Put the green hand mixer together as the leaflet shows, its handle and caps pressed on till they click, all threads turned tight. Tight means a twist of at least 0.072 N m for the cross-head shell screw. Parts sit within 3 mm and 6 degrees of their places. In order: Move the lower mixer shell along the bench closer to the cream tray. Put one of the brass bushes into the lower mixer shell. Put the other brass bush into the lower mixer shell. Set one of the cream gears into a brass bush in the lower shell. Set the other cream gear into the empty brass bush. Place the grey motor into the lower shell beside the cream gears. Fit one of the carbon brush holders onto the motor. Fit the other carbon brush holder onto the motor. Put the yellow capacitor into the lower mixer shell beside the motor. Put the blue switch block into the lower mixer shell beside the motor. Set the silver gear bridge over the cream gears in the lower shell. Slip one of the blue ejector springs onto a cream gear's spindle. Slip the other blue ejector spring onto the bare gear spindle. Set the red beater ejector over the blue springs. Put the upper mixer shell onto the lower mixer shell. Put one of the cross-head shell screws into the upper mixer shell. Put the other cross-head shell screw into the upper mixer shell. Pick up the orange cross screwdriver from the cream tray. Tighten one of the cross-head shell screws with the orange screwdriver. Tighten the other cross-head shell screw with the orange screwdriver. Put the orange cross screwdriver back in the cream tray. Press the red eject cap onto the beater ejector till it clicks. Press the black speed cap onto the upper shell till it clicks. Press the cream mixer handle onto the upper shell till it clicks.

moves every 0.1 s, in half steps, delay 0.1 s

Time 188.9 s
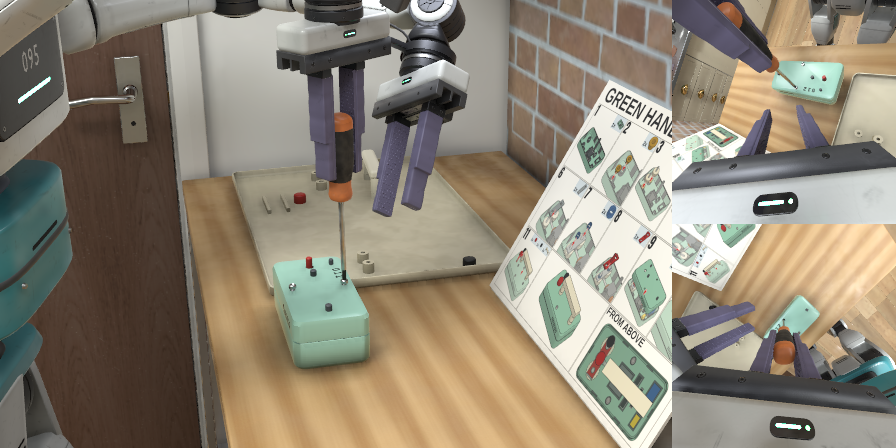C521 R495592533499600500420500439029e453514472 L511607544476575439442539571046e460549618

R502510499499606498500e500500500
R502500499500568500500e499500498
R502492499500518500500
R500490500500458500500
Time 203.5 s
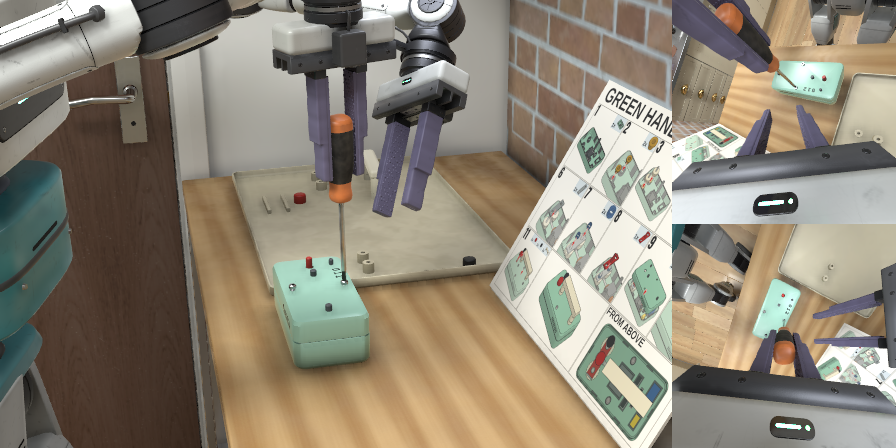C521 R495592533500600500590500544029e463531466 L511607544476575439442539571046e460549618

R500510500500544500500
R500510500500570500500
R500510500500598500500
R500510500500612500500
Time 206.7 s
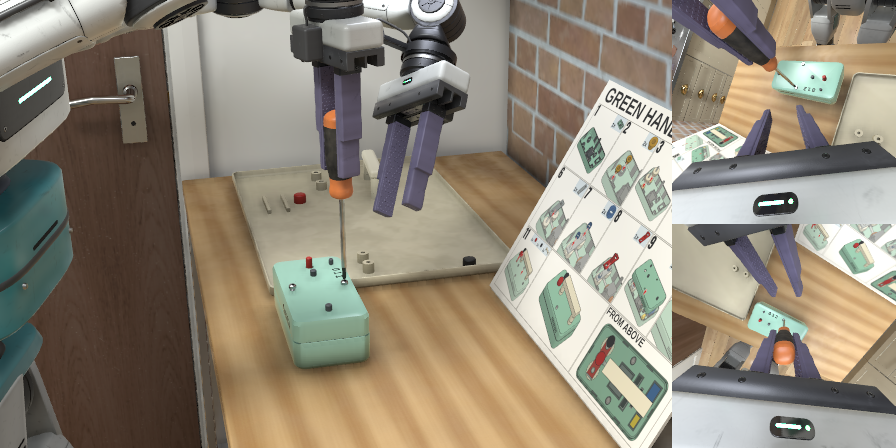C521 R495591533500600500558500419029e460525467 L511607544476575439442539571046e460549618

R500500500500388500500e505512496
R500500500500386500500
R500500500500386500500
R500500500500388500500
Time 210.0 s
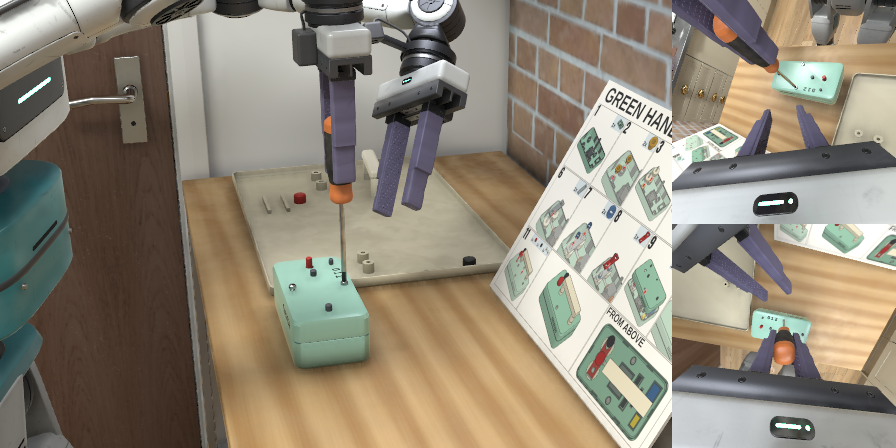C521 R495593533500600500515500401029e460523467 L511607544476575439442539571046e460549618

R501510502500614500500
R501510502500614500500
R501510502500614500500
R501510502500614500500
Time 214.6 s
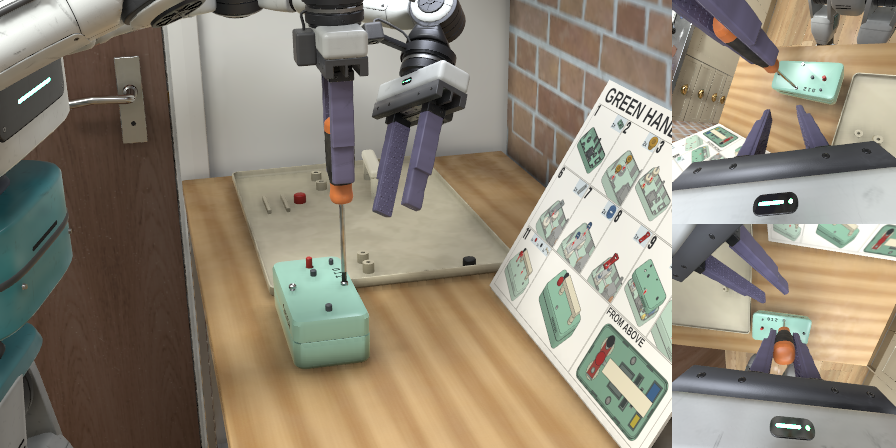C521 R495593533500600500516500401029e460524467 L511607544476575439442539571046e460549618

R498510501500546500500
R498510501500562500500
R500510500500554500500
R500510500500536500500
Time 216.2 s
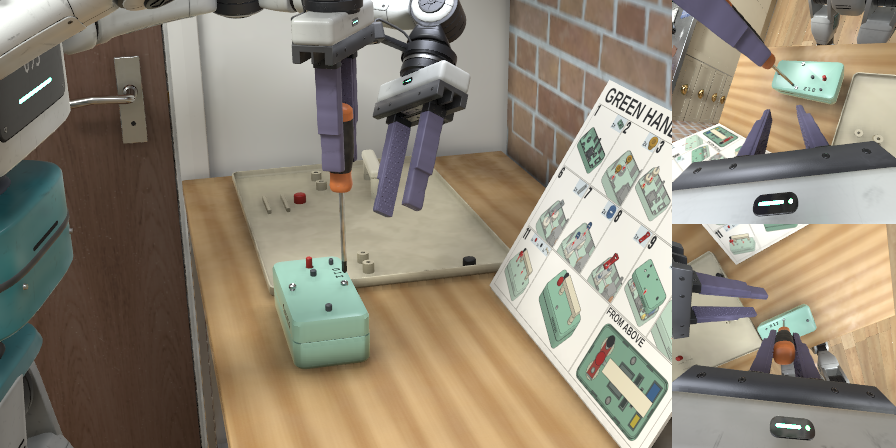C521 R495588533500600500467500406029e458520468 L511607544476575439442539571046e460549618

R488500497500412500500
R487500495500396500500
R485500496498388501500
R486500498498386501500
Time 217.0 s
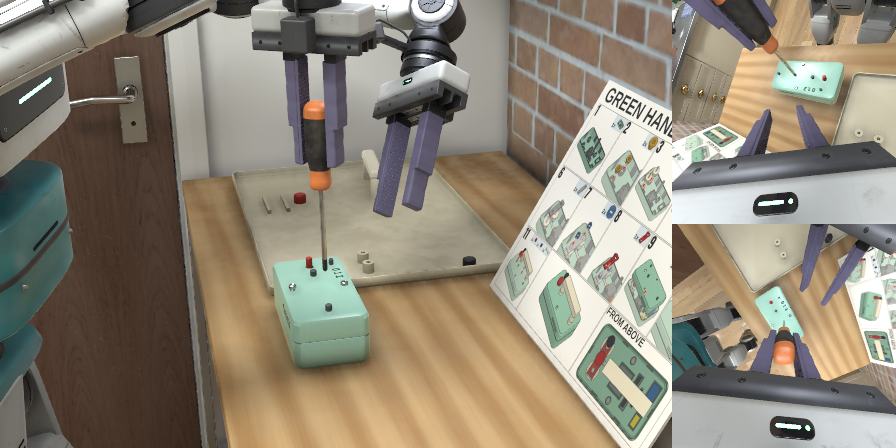C521 R489588532501600500594500466029e461525463 L511607544476575439442539571046e460549618

R483500497500386500500e505508491
R485500496498386501500
R485498496498386501500
R486500498498386501500
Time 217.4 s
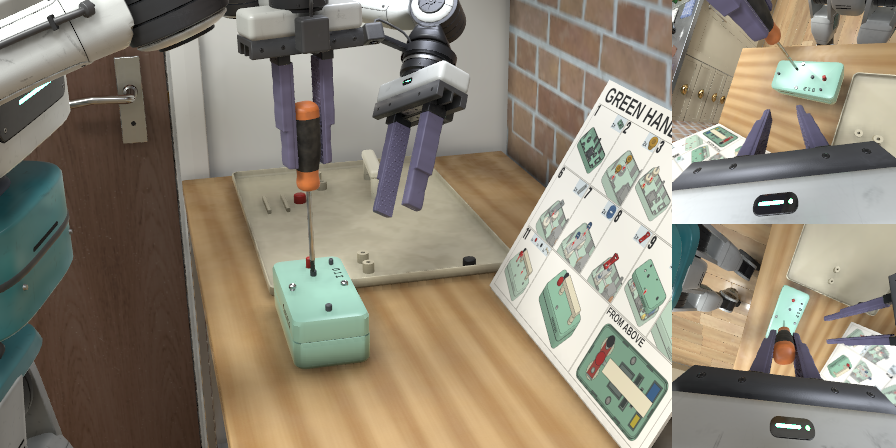C521 R485588531500600500586500551029e462528460 L511607544476575439442539571046e460549618

R485500496500384500500
R485500496500386500500
R485498496498388501500
R486500498498394501500
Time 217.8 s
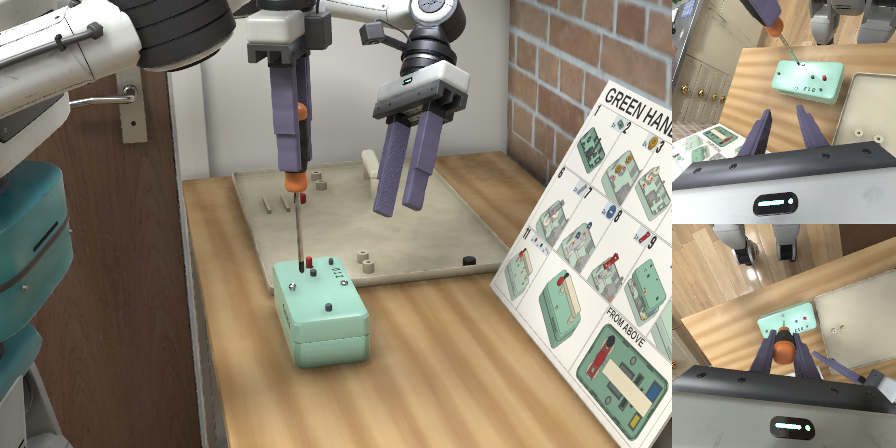C521 R482588531500600500517500598029e464531458 L511607544476575439442539571046e460549618

R488506499500418500500
R493510499500446500500
R496508500500472500500
R498504501
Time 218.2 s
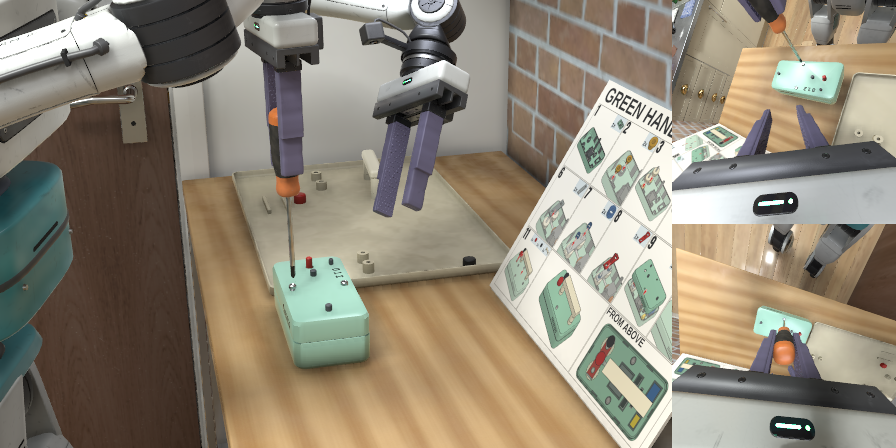C521 R480589530500600500464500593029e465534458 L511607544476575439442539571046e460549618

hold
hold
R502500499
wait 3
R500504500
R500508500
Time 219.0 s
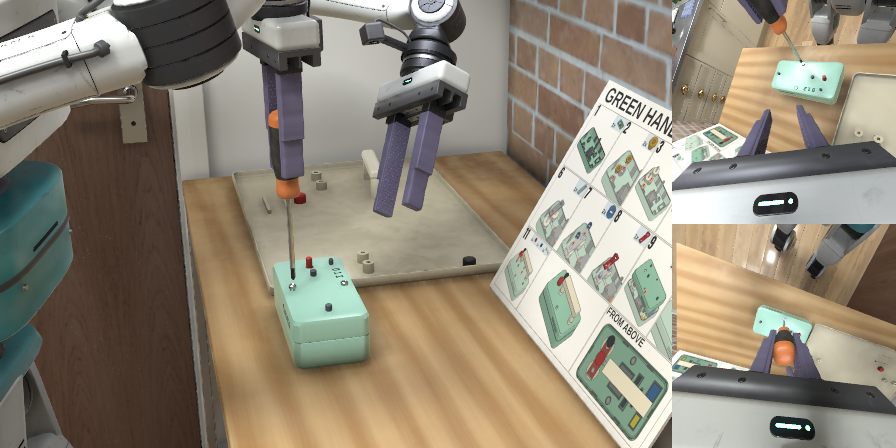C521 R480590530500600500463500593029e465535458 L511607544476575439442539571046e460549618

R500510500
R500512500
R500512500
R500512500500508500500
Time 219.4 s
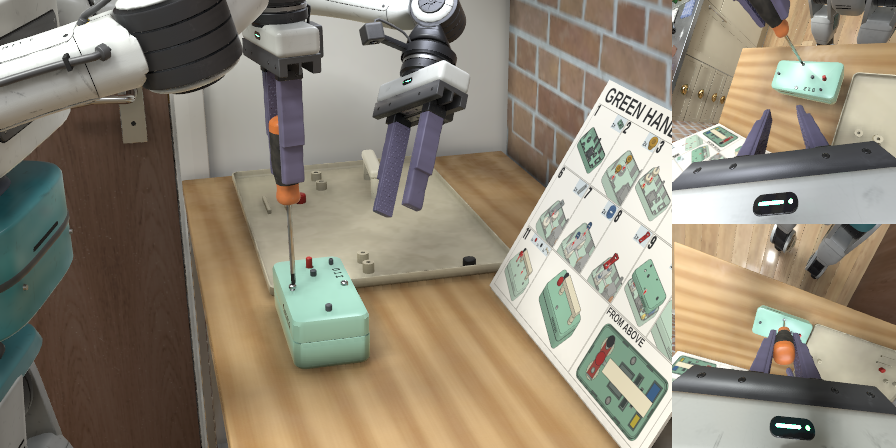C521 R480592530500600500463500593029e465536457 L511607544476575439442539571046e460549618

R502512499500548500500
R502512499500592500500e496486497
R502512499500614500500
R500512500500618500500
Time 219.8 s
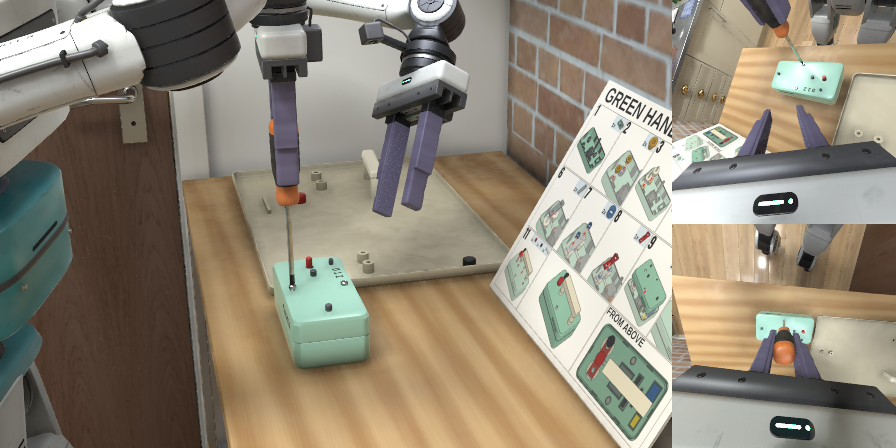C521 R480592530500600500497500600029e465534457 L511607544476576439442539571046e460549618

R501512502500618500500
R500510500500618500500
R500510500500618500500
R501510502500618500500
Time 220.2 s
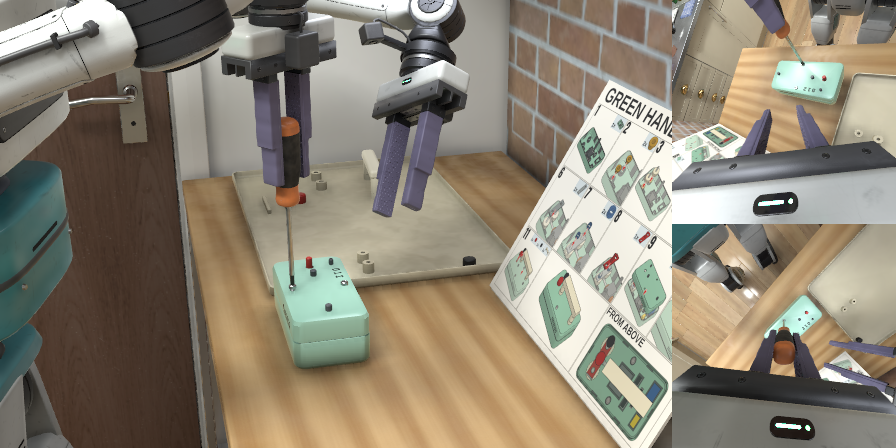C521 R480592530500600500576500565029e464531457 L511607544476575439442539571046e460549618

R501510502500618500500e492476502
R501510502500618500500
R500510500499618498500
R500510500499618498500
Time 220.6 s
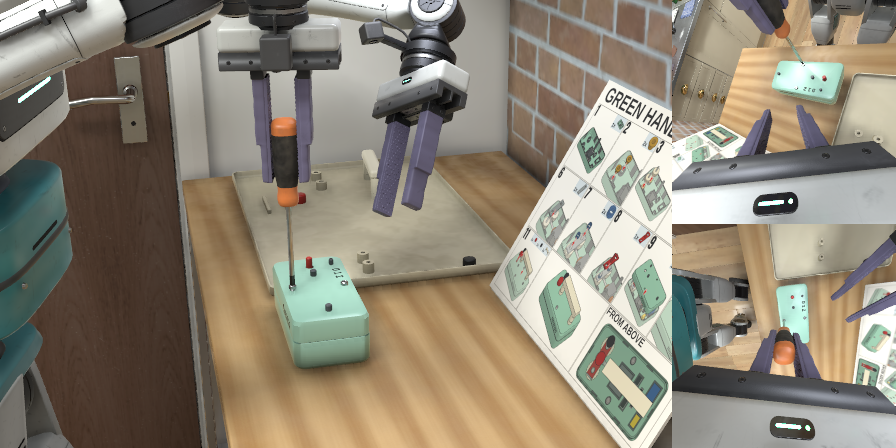C521 R480592530500600500598500483029e462526457 L511607544476575439442539571046e460549618

R501510502500618500500
R501510502500614500500
R501510502500586500500
R500510500499556498500
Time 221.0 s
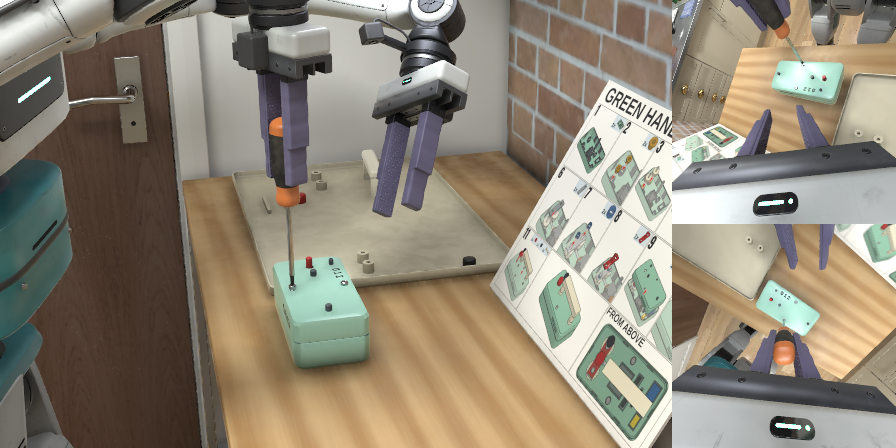C521 R480592530499600500550500413029e460521458 L511607544476575439442539571046e460549618

R500510500500542500500
R502510499500540500500
R503510501500540500500e493488503
R501510502499544498500
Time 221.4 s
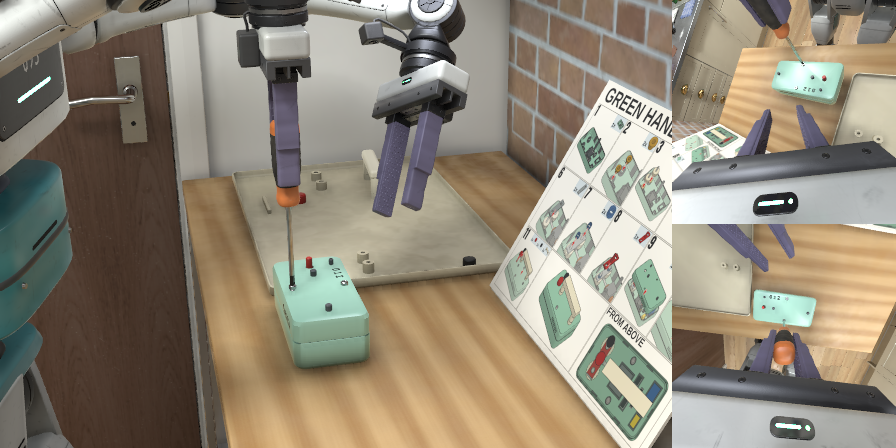C521 R480592530499600500515500401029e459519459 L511607544476575439442539571046e460549618

R501510502499572498500
R500510500499602498500
R502510499500614500500
R502510499500618500500
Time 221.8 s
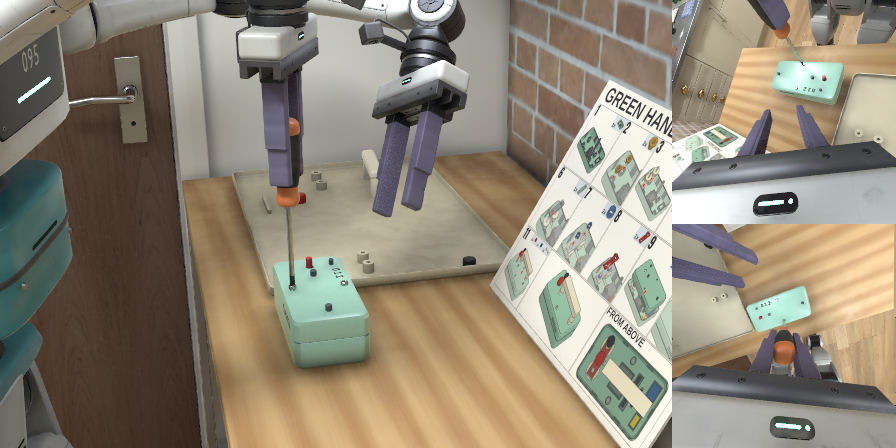C521 R480592530500600500462500407029e456515460 L511607544476575439442539571046e460549618

R501510502499618498500
R501508502499610498500
R501500502499570498500
R502492499500518500500
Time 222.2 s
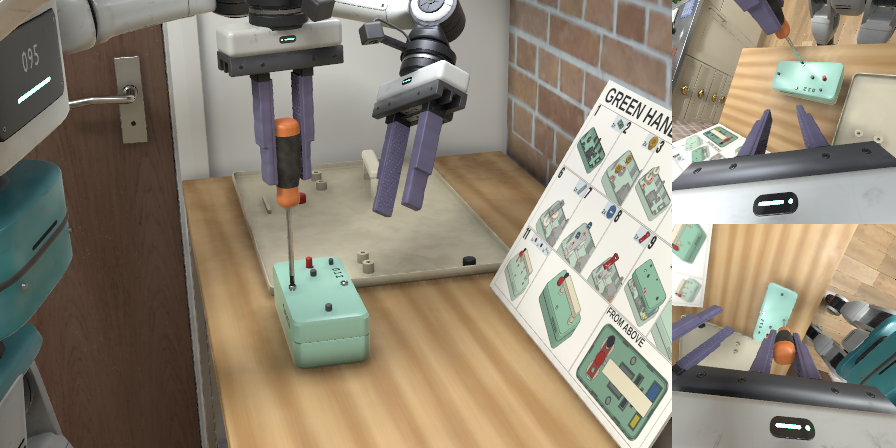C521 R480592530500600500405500468029e452509463 L511607544476575439442539571046e460549618

R502490499500456500500
R500492500502416499500
R500498500500424500500
R500500500500448500500
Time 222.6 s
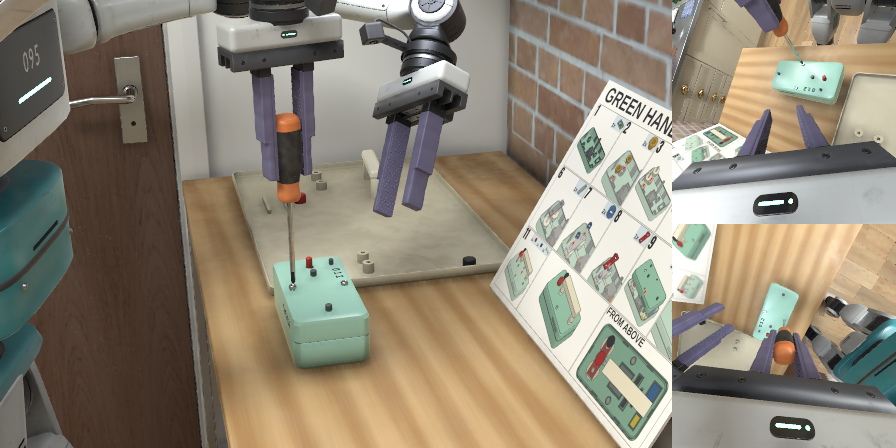C521 R480591530500600500415500448029e453510461 L511607544476575439442539571046e460549618

R501500502500460500500
R500500500500462500500
R500500500499464498500
R498500501500458500500
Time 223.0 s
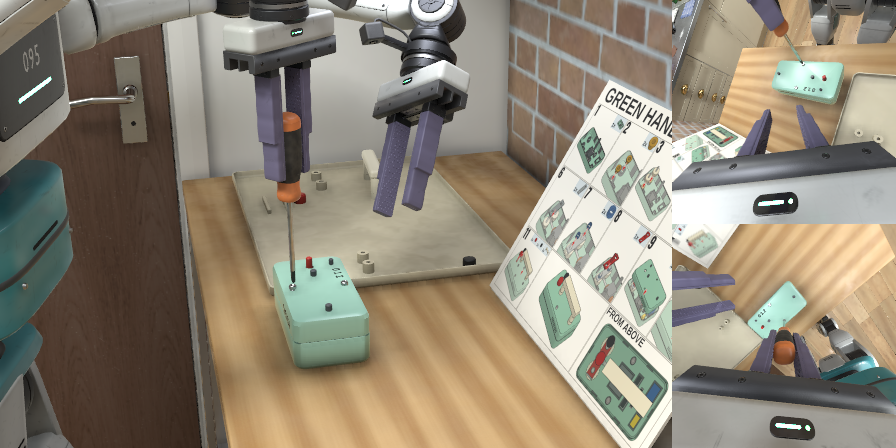C521 R480591530500600500438500421029e455513460 L511607544476575439442539571046e460549618

R498500501500432500500
R500500500500404500500e510518493
R500500500500390500500
R500500500500388500500
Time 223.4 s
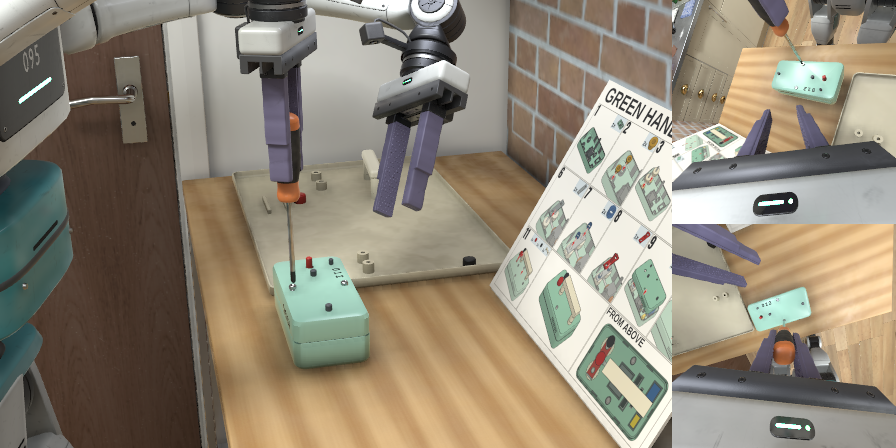C521 R480591531500600500485500401029e457516459 L511607544476575439442539571046e460549618

R500500500500388500500
R499500498500386500500
R499500498500386500500
R500500500500388500500
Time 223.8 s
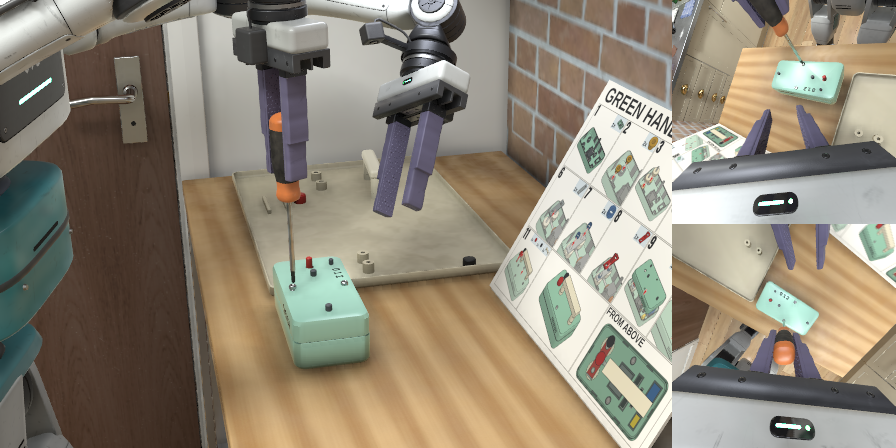C521 R480591530500600500565500424029e460522458 L511607544476575439442539571046e460549618

R500500500500388500500
R500500500500388500500
R500500500500388500500e507514501
R500500500498386501500
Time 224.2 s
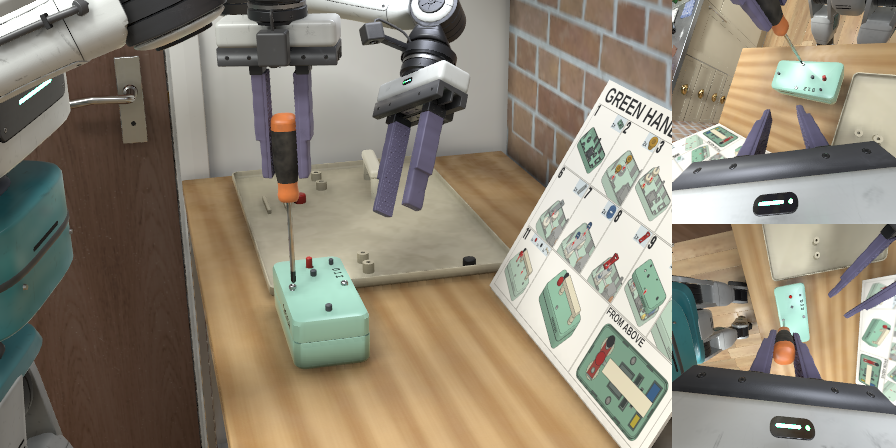C521 R480591530500600500600500499029e463527457 L511607544476575439442539571046e460549618

R500500500498386501500
R498500501500388500500
R500500500500388500500
R500500500500386500500
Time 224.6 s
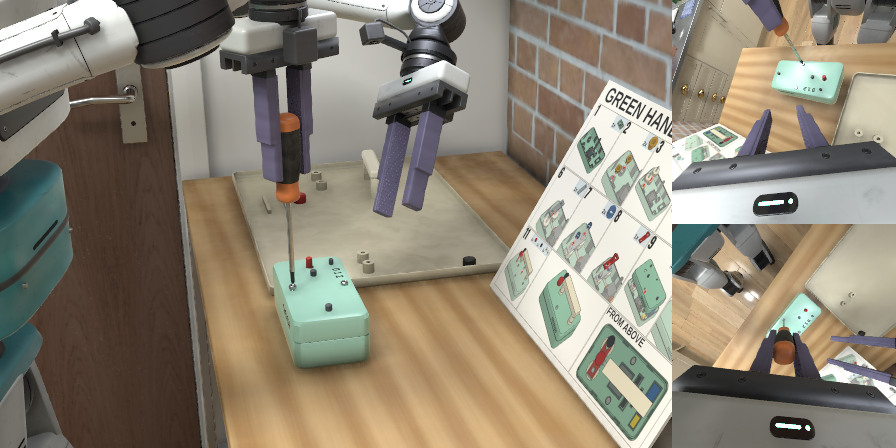C521 R480591530500600500566500575029e464531457 L511607544476575439442539571046e460549618

R500500500500386500500
R500500500500396500500
R500500500500436500500
R500500500500476500500
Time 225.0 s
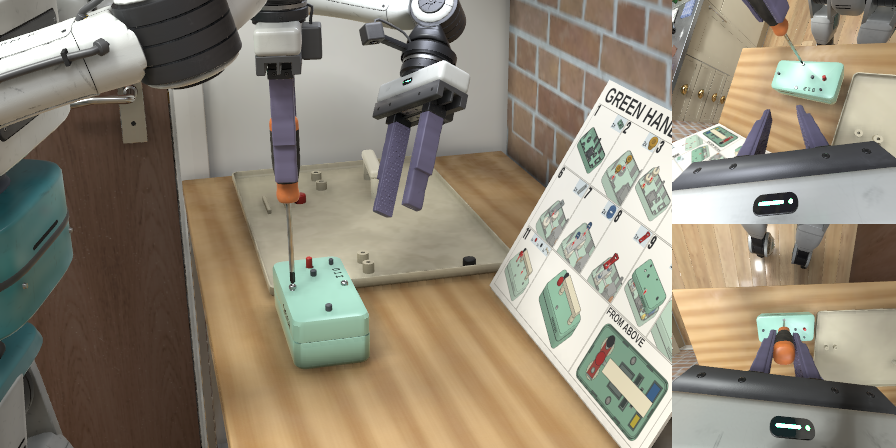C521 R480591530500600500489500599029e465535457 L511607544476575439442539571046e460549618

hold
hold
R500510500
R500518500500508500500
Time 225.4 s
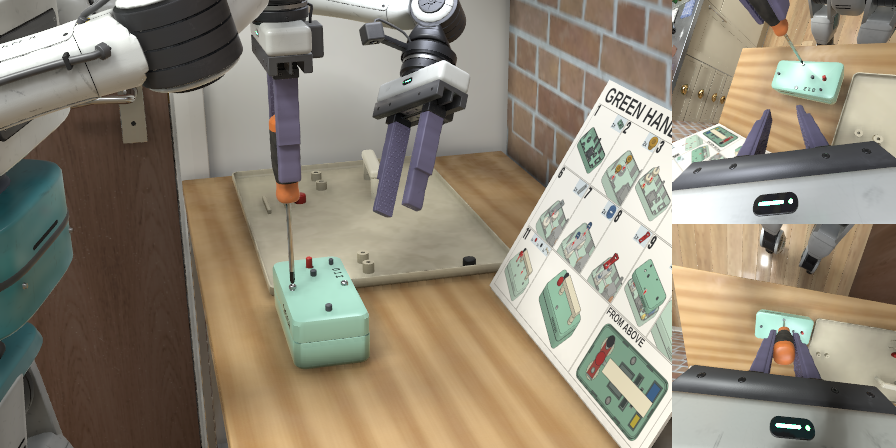C521 R480591530500600500479500598029e465535457 L511607544476575439442539571046e460549618

R500514500500548500500
R500510500500590500500
R500510500500610500500e495484498
R500510500500614500500e495482498
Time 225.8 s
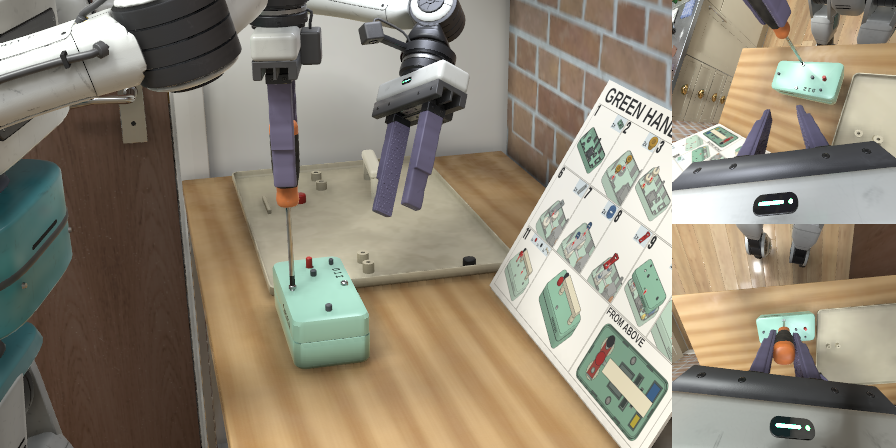C521 R480592530500600500513500599029e465535457 L511607544476576439442539571046e460548618

R500510500500614500500e496484500
R500510500500614500500
R500510500500614500500
R500510500500616500500
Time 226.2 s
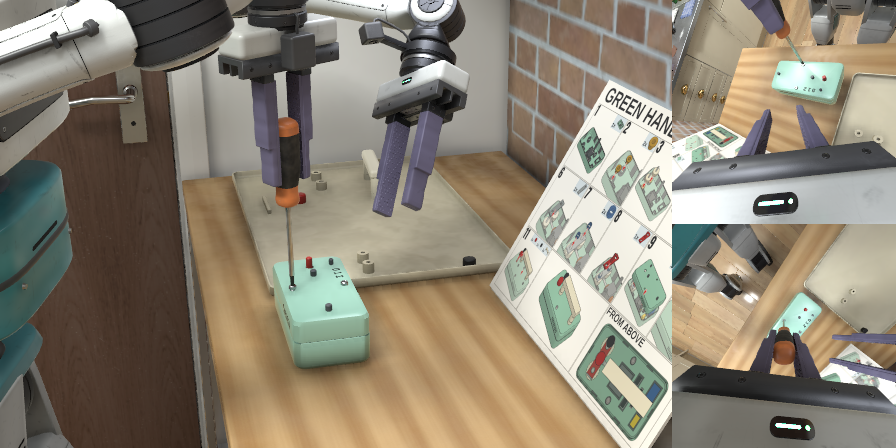C521 R480592530500600500583500555029e464531457 L511607544476575439442539571046e460549618

R501510502500616500500
R501510502500614500500
R501510502500614500500
R500510500500614500500e489476501
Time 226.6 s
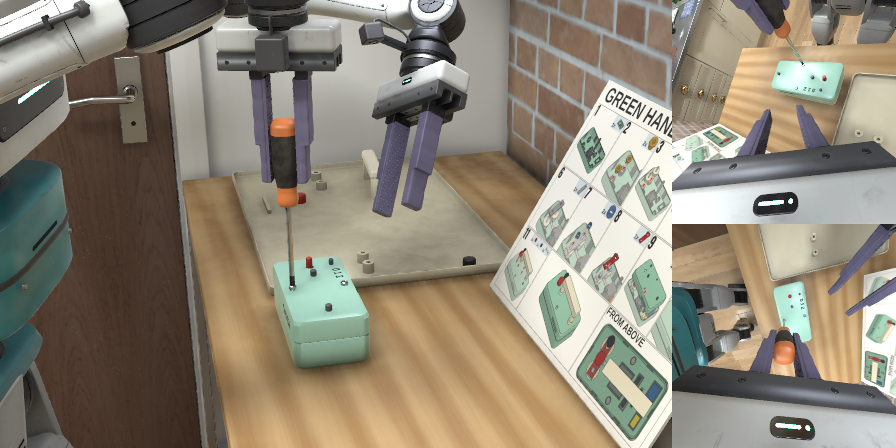C521 R480592530500600500596500473029e462527458 L511607544476575439442539571046e460549618

R500510500500614500500
R500510500500614500500
R501510502500614500500
R501510502500614500500
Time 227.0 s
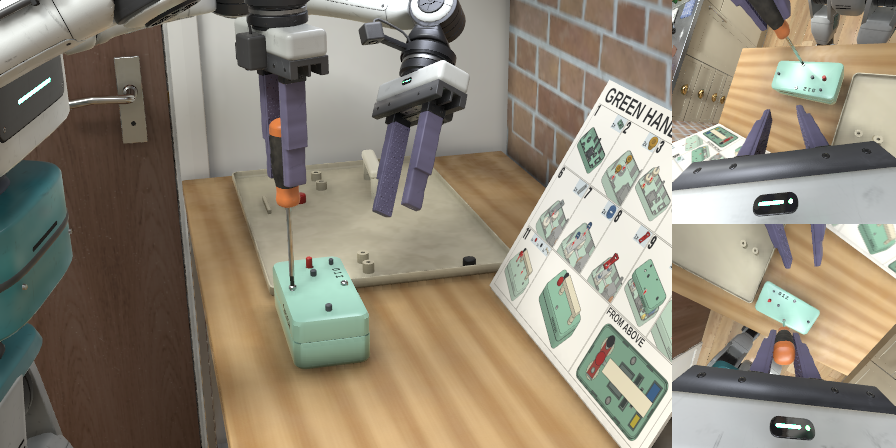C521 R480592530500600500542500409029e460522458 L511607544476575439442539571046e460549618

R501510502500614500500
R500510500499614498500
R500510500499614498500
R502510499500610500500e481470511
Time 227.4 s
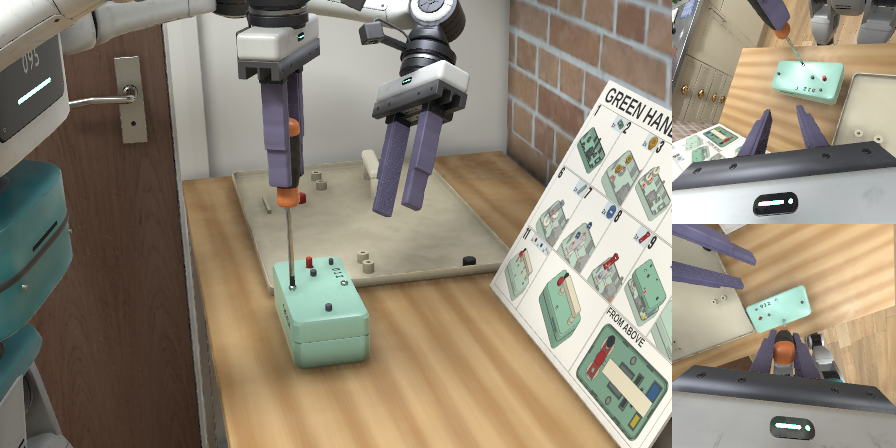C521 R480592530500600500460500409029e457517459 L511607544476575439442539571046e460549618

R503510501500584500500
R501510502499554498500
R500510500499540498500
R502510499500538500500
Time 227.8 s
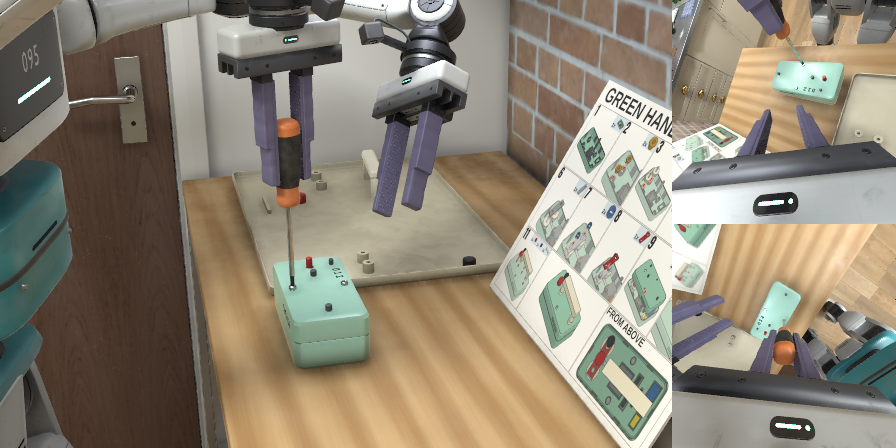C521 R480592530500600500414500450029e454512462 L511607544476575439442539571046e460549618

R502510499500538500500
R502508499500536500500
R500500500499524498500
R500490500499502498500
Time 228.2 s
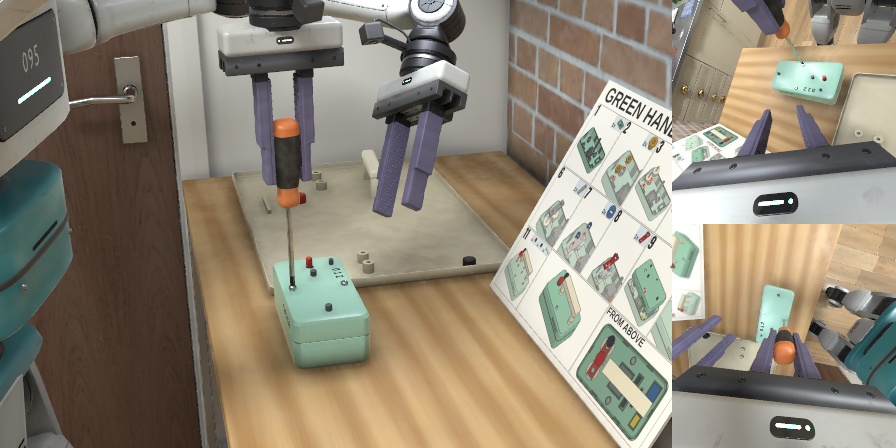C521 R480592530499600500403499475029e452510462 L511607544476575439442539571046e460549618

R500488500499454498500
R500494500500416500500
R500500500500422500500
R503500501500448500500
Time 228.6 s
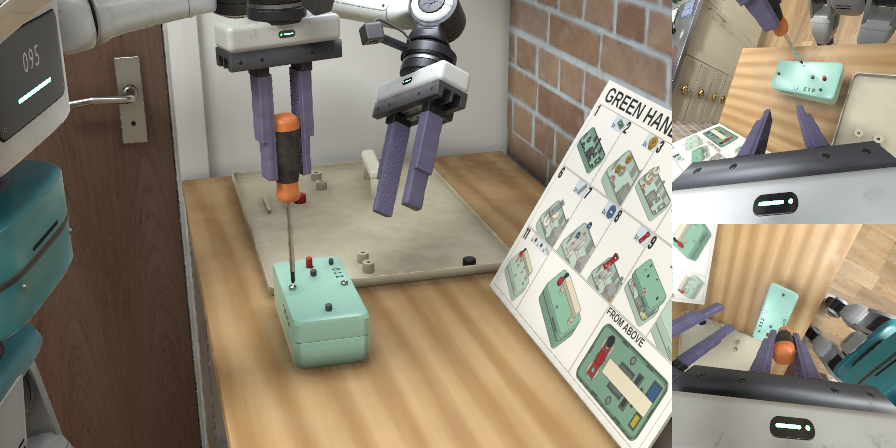C521 R480591530500600500415500448029e454511461 L511607544476575439442539571046e460549618

R500500500500460500500
R498500501500464500500
R500500500500464500500
R500500500500458500500
